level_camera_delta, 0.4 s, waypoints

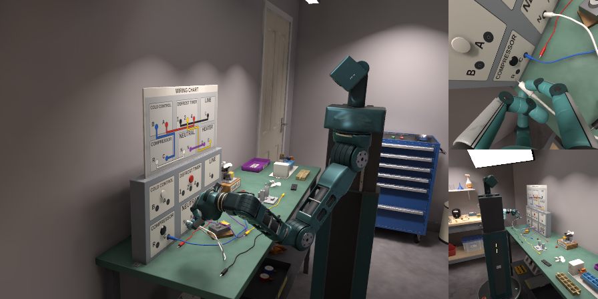R -100 497 1111, -60 68 42, 59 74 -34, 20, tips 0 29 107, 11 6 150, -12 7 150. Base. Camera 1504, 1 21 98, 100 -3 0

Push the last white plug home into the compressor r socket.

R439587508488487487485t500500500i485493491m515493491 B500500500
